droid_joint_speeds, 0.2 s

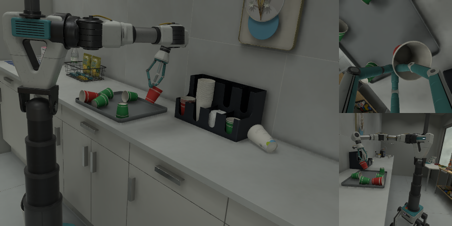R joints 92 59 -102 58 -68 96 -73, 535 -420 1051, -24 27 -93, -34 -92 -18, 0, tips 0 -7 198, 6 3 199, -5 2 198. Torso joints 473. Base. Camera -1255 -539 1486, 95 0 -31, 3 -100 8

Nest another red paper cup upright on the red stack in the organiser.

[0.07, 0.05, 0.01, 0.08, -0.05, 0.03, 0.02, 1.00, 0.000, 0.000, 0.000, 0.000, 0.000, 0.000, 0.000, 0.000, 0.000, 0.000, 0.000, 0.000, 0.00]
